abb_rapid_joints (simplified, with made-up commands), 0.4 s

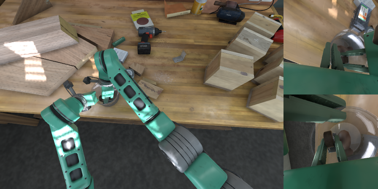R joints -28 27 41 35 156 132 -108, 483 137 42, -23 34 -91, 97 11 -21, 23. L joints -4 -21 42 101 152 100 -24, 523 189 68, 61 -10 -78, 0 -99 12, 6. Torso joints 259. Base. Head -12 68. Camera 256 -12 597, 37 -8 -93, -20 -98 0
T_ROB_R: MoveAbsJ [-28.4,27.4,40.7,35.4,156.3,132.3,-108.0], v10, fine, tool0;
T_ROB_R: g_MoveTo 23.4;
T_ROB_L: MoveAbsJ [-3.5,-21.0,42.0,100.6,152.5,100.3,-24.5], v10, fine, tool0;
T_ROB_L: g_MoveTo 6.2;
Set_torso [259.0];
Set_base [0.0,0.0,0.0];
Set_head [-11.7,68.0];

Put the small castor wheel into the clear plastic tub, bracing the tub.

T_ROB_R: MoveAbsJ [-28.2,28.9,39.4,34.4,156.8,131.4,-107.9], v20, fine, tool0;
T_ROB_R: g_MoveTo 14.5;
T_ROB_L: MoveAbsJ [-3.6,-20.9,42.0,100.5,152.3,100.3,-24.5], v10, fine, tool0;
T_ROB_L: g_MoveTo 3.8;
Set_base [-0.1,-0.2,0.0];
Set_head [-11.6,68.0];
